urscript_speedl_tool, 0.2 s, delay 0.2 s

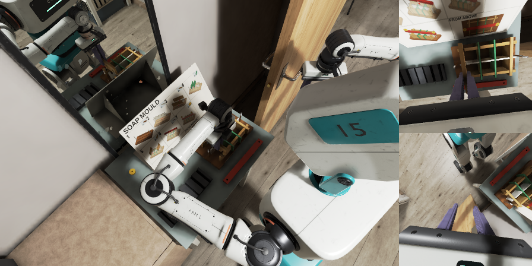R 378 771 544, 0 100 0, -99 0 11, 48. L 29 885 398, 0 100 -1, 65 1 76, 9. Base. Camera 1856, -5 89 46, 100 5 0

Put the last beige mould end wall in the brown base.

speedl(in_tool([0.000, 0.000, 0.000, 0.00, 0.00, 0.00]), a=5) # right
rq_move(159) # right
speedl(in_tool([0.003, 0.002, 0.004, 0.00, 0.00, 0.00]), a=5) # left
rq_move(255) # left
set_base([0.000, 0.000, 0.00])
